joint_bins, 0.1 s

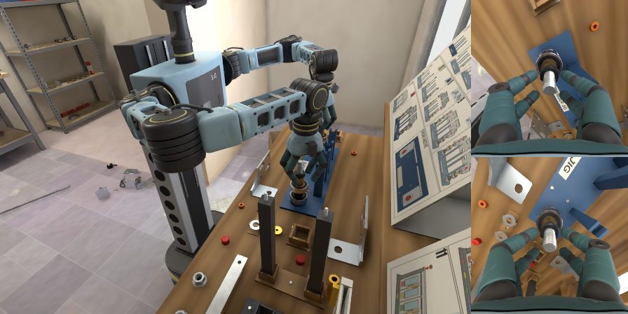R joints 100 37 -95 101 -82 89 -154, 469 -120 122, 0 0 -100, 79 61 0, 32, tips 19 -24 131, 19 24 131, -19 24 131, -19 -24 131. L joints 96 50 -91 110 -85 92 34, 448 178 122, 0 0 -100, 90 -43 0, 34, tips 18 25 131, 19 -25 132, -19 -24 131, -19 25 131. Torso joints 619. Base. Camera 584 -653 543, -43 72 -55, 89 45 -10

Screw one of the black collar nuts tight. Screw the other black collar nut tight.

128 128 128 128 128 128 128 68 128 130 128 128 126 128 128 126 128 128 129 129 128 128 128 128 128 128 127 70 128 125 128 128 130 128 128 130 128 128 126 128 128 128 128 128
